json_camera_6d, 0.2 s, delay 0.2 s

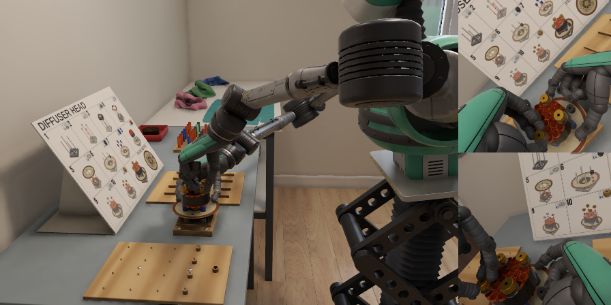R -77 108 937, -7 77 -64, -100 -2 9, 47, tips 17 5 124, 15 89 125, 6 44 74, -10 40 66, -21 39 59. L -60 76 874, 5 94 33, 95 7 -32, 7, tips 16 -36 124, 23 -60 125, 6 -56 123, -10 -42 56, -22 -42 51. Base. Camera 1296, -2 -94 -34
{"right": {"position": [-0.077, 0.108, 0.937], "rotation": [-0.055, -0.640, -0.767, -0.996, -0.022, 0.089], "gripper": 0.047, "thumb": [0.017, 0.005, 0.124], "index": [0.015, 0.089, 0.125], "middle": [0.006, 0.044, 0.074], "ring": [-0.010, 0.040, 0.066], "little": [-0.021, 0.039, 0.059]}, "left": {"position": [-0.060, 0.076, 0.874], "rotation": [0.323, -0.328, 0.888, 0.945, 0.066, -0.320], "gripper": 0.007, "thumb": [0.016, -0.036, 0.124], "index": [0.023, -0.060, 0.125], "middle": [0.006, -0.056, 0.123], "ring": [-0.010, -0.042, 0.056], "little": [-0.022, -0.042, 0.051]}, "base": [0.000, 0.000, 0.000]}

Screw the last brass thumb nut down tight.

{"right": {"position": [-0.077, 0.112, 0.939], "rotation": [-0.061, -0.635, -0.770, -0.996, -0.015, 0.092], "gripper": 0.046, "thumb": [0.015, 0.005, 0.125], "index": [0.013, 0.088, 0.125], "middle": [0.006, 0.044, 0.074], "ring": [-0.010, 0.040, 0.066], "little": [-0.021, 0.039, 0.059]}, "left": {"position": [-0.063, 0.074, 0.875], "rotation": [0.833, -0.213, 0.511, 0.552, 0.265, -0.790], "gripper": 0.000, "thumb": [0.014, -0.047, 0.120], "index": [0.022, -0.052, 0.123], "middle": [0.006, -0.053, 0.122], "ring": [-0.010, -0.043, 0.056], "little": [-0.022, -0.042, 0.051]}, "base": [0.000, 0.000, 0.000]}
